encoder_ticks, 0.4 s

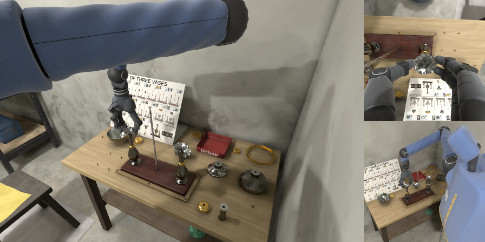R joints 74 100 -90 126 -75 -8 90, 393 -642 956, 1 0 -100, 91 41 1, 47, tips 0 -35 176, 15 34 178, -15 35 178. Torso joints 806. Base. Camera -375 -378 1493, 67 -50 -54, -61 -79 -2
2885,3189,1027,3478,1194,1962,3077,47,0,-35,176,15,34,178,-15,35,178,806,0,0,2048

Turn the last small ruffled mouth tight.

2877,3186,1033,3476,1194,1964,3286,31,0,-9,168,15,14,173,-15,13,172,806,0,0,2048
